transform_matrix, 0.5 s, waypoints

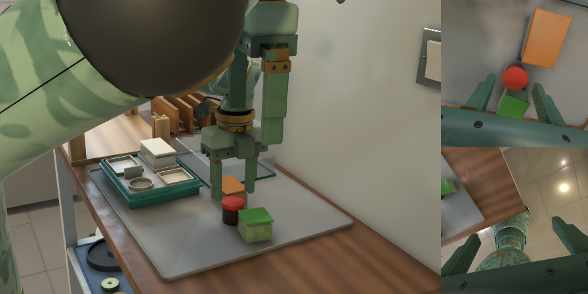R 440 -140 322, 0 0 -100, 0 -100 0, 110. L 514 169 71, 0 -1 -100, 98 22 -1, 57. Base. Camera 265 -656 503, 24 89 -38, 97 -26 1
right matrix: 1.000 0.000 -0.001 0.440 0.000 -1.000 0.000 -0.140 -0.001 0.000 -1.000 0.322; gripper: 0.110
left matrix: -0.221 0.975 -0.004 0.514 0.975 0.221 -0.013 0.169 -0.012 -0.006 -1.000 0.071; gripper: 0.057
base: 0.000 0.000 0.000

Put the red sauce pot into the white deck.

left matrix: -0.220 0.975 -0.004 0.515 0.975 0.220 -0.013 0.169 -0.012 -0.006 -1.000 0.034
